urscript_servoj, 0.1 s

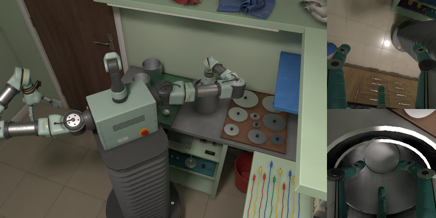R joints 99 111 -109 111 -127 98 21, 213 -595 125, 0 0 -100, -64 77 0, 82, tips 0 -49 147, 42 25 146, -43 25 147. L joints 117 80 -88 132 -118 137 -85, 294 368 333, 0 0 -100, 0 -100 0, 142, tips 0 82 147, 71 -41 147, -71 -41 147. Torso joints 428. Base. Camera -833 151 1351, 62 -26 -74, -42 -91 -3
servoj([1.7307, 1.9446, -1.8979, 1.9384, -2.2128, 1.7071, 0.3645]) # right
rq_move(107) # right
set_thumb([0.000, -0.049, 0.147]) # right
set_index([0.042, 0.025, 0.146]) # right
set_middle([-0.043, 0.025, 0.147]) # right
servoj([2.0448, 1.3954, -1.5442, 2.3091, -2.0654, 2.3872, -1.4920]) # left
rq_move(0) # left
set_thumb([0.000, 0.082, 0.147]) # left
set_index([0.071, -0.041, 0.147]) # left
set_middle([-0.071, -0.041, 0.147]) # left
set_torso([0.428])
set_base([0.000, 0.000, 0.0000])

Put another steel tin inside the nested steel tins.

rq_move(144) # right
set_thumb([0.000, -0.042, 0.146]) # right
set_index([0.027, 0.015, 0.143]) # right
set_middle([-0.027, 0.015, 0.144]) # right
set_base([0.000, 0.000, 0.0003])
